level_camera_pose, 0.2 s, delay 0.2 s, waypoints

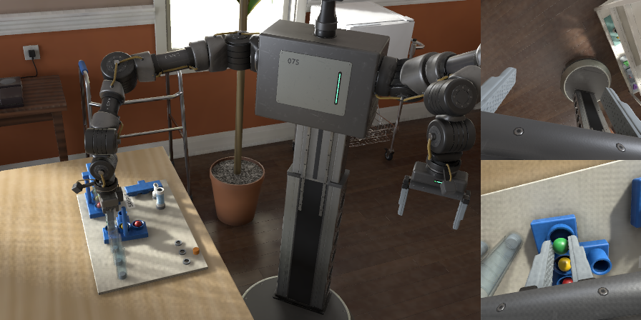R -369 1025 1307, 0 100 0, -37 0 93, 20. L 454 713 962, 0 100 0, -92 0 39, 110. Base. Camera 1091, 2 52 86, 100 -4 0
R408756577500600500463500593020 L613678490500600500408500539110 B500500500

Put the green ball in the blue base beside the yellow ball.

R408759577500600500463500593019
